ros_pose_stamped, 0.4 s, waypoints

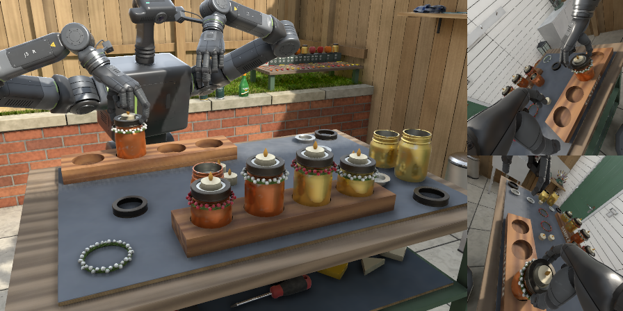R 363 -190 1008, 2 1 -100, 77 64 2, 68, tips 15 5 124, 24 88 125, 6 88 125, -10 40 65, -21 39 59. L 361 52 1078, 1 -1 -100, -75 66 -1, 75, tips 15 -2 124, 24 -91 125, 6 -92 125, -10 -41 66, -21 -39 60. Base. Camera 1336 -567 1290, -75 55 -36, 59 81 0
right_pose: {position: {x: 0.3626, y: -0.1897, z: 1.0077}, orientation: {x: 0.426, y: 0.904, z: 0.007, w: 0.007}}
right_gripper: {position: 0.0683}
right_thumb: {thumb_x: 0.0149, thumb_y: 0.0049, thumb_z: 0.1244}
right_index: {index_x: 0.0237, index_y: 0.0881, index_z: 0.1252}
right_middle: {middle_x: 0.0062, middle_y: 0.0883, middle_z: 0.1250}
right_ring: {ring_x: -0.0098, ring_y: 0.0403, ring_z: 0.0648}
right_little: {little_x: -0.0213, little_y: 0.0389, little_z: 0.0587}
left_pose: {position: {x: 0.3607, y: 0.0519, z: 1.0781}, orientation: {x: -0.410, y: 0.912, z: -0.005, w: 0.004}}
left_gripper: {position: 0.0746}
left_thumb: {thumb_x: 0.0151, thumb_y: -0.0019, thumb_z: 0.1243}
left_index: {index_x: 0.0238, index_y: -0.0914, index_z: 0.1254}
left_middle: {middle_x: 0.0062, middle_y: -0.0916, middle_z: 0.1252}
left_ring: {ring_x: -0.0098, ring_y: -0.0406, ring_z: 0.0663}
left_little: {little_x: -0.0214, little_y: -0.0392, little_z: 0.0598}
base: {forward: 0.0000, left: 0.0000, turn_left: 0.000}

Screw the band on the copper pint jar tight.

right_pose: {position: {x: 0.3626, y: -0.1900, z: 1.0032}, orientation: {x: 0.441, y: 0.898, z: 0.007, w: 0.006}}
right_gripper: {position: 0.0517}
right_thumb: {thumb_x: 0.0168, thumb_y: 0.0397, thumb_z: 0.1195}
right_index: {index_x: 0.0230, index_y: 0.0698, index_z: 0.1243}
right_middle: {middle_x: 0.0063, middle_y: 0.0712, middle_z: 0.1220}
right_ring: {ring_x: -0.0098, ring_y: 0.0399, ring_z: 0.0603}
right_little: {little_x: -0.0201, little_y: 0.0399, little_z: 0.0545}
left_pose: {position: {x: 0.3604, y: 0.0520, z: 1.0782}, orientation: {x: -0.410, y: 0.912, z: -0.006, w: 0.004}}
left_gripper: {position: 0.0744}
left_thumb: {thumb_x: 0.0152, thumb_y: -0.0025, thumb_z: 0.1243}
left_index: {index_x: 0.0238, index_y: -0.0916, index_z: 0.1254}
left_middle: {middle_x: 0.0062, middle_y: -0.0924, middle_z: 0.1252}
left_ring: {ring_x: -0.0098, ring_y: -0.0407, ring_z: 0.0665}
left_little: {little_x: -0.0212, little_y: -0.0392, little_z: 0.0598}
base: {forward: -0.0002, left: -0.0001, turn_left: 0.000}
